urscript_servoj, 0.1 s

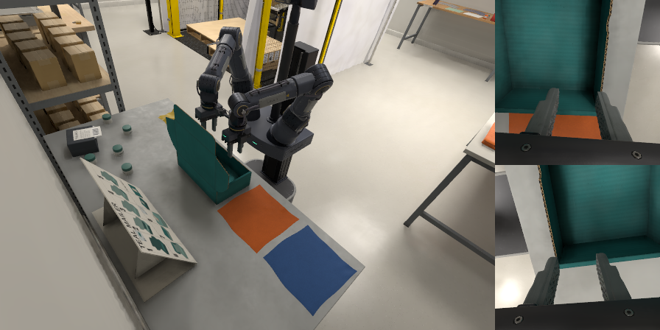R joints -44 42 -14 74 -8 76 -52, 471 35 167, 0 0 -100, 100 -5 0, 40. L joints 10 23 24 89 -29 77 -71, 474 217 168, 0 0 -100, -100 5 0, 40. Torso joints 426. Base. Camera 1038 809 885, -53 -49 -69, -74 67 10
servoj([-0.7764, 0.7335, -0.2518, 1.2927, -0.1338, 1.3275, -0.9044]) # right
rq_move(162) # right
servoj([0.1718, 0.3958, 0.4219, 1.5494, -0.5103, 1.3425, -1.2470]) # left
rq_move(162) # left
set_torso([0.426])
set_base([0.000, 0.000, 0.0000])

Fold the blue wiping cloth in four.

servoj([0.1709, 0.3959, 0.4223, 1.5493, -0.5105, 1.3427, -1.2461]) # left
set_base([0.000, 0.065, -0.0008])
